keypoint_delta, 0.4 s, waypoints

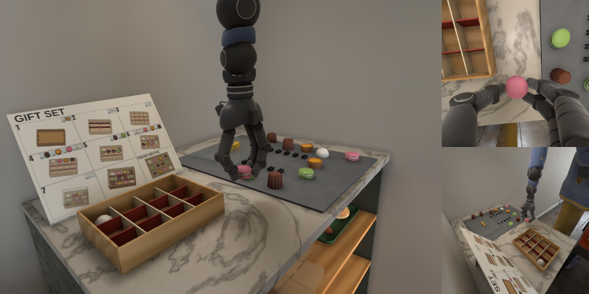R 39 262 625, 0 100 1, 80 -1 59, 33, tips 0 -28 176, 15 29 178, -15 24 177. Base. Camera 1225, -2 30 95, 100 6 0

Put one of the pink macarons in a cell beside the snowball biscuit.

R384500488512499506484500492t500514495i500485495m500493498 B500500500
